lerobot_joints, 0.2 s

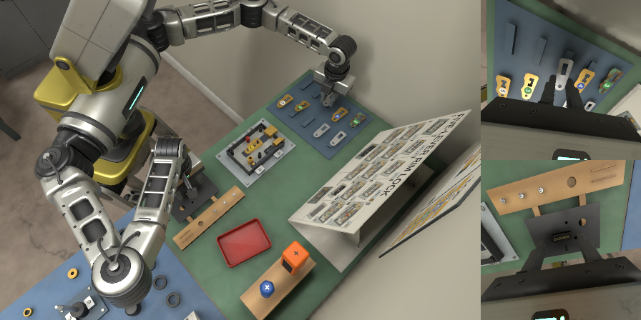R joints 99 37 -104 142 -92 79 -47, 249 -106 51, 0 0 -100, -49 -87 0, 61. L joints 86 41 -87 63 87 -88 93, 562 308 44, 0 0 -100, 94 -33 0, 20. Torso joints 380. Base. Camera 551 -395 896, -20 43 -88, 95 31 -6
{"right_j1.pos": 99.5, "right_j2.pos": 37.0, "right_j3.pos": -103.8, "right_j4.pos": 141.6, "right_j5.pos": -91.8, "right_j6.pos": 79.1, "right_j7.pos": -46.6, "right_grip.pos": 55, "left_j1.pos": 85.7, "left_j2.pos": 40.5, "left_j3.pos": -87.4, "left_j4.pos": 63.1, "left_j5.pos": 87.3, "left_j6.pos": -88.4, "left_j7.pos": 92.9, "left_grip.pos": 18, "t1.pos": 379.9, "forward.pos": 0.0, "left.pos": 0.0, "turn_left.pos": 0.0}

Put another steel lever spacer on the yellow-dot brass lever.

{"right_j1.pos": 99.5, "right_j2.pos": 37.0, "right_j3.pos": -103.8, "right_j4.pos": 141.6, "right_j5.pos": -91.8, "right_j6.pos": 79.1, "right_j7.pos": -46.6, "right_grip.pos": 55, "left_j1.pos": 86.4, "left_j2.pos": 44.0, "left_j3.pos": -86.2, "left_j4.pos": 76.9, "left_j5.pos": 87.6, "left_j6.pos": -90.3, "left_j7.pos": 101.8, "left_grip.pos": 15, "t1.pos": 379.8, "forward.pos": -0.1, "left.pos": 0.0, "turn_left.pos": 0.0}
